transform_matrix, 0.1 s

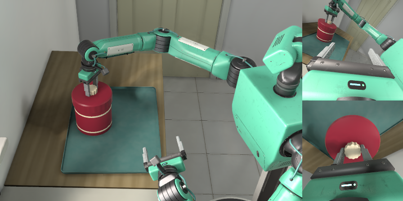R 672 -474 1101, 0 0 -100, 69 72 0, 51. L 514 25 1216, -17 -98 -8, -93 13 34, 110. Base. Camera 838 826 2169, -25 -71 -66, -95 30 4
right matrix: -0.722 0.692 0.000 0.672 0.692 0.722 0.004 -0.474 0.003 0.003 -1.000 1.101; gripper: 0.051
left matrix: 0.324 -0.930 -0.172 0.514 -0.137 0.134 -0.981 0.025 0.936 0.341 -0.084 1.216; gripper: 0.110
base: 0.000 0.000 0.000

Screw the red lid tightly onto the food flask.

right matrix: -0.330 0.944 -0.005 0.673 0.944 0.330 -0.002 -0.474 0.000 -0.006 -1.000 1.096; gripper: 0.041
left matrix: 0.324 -0.930 -0.172 0.514 -0.136 0.134 -0.981 0.024 0.936 0.341 -0.084 1.216
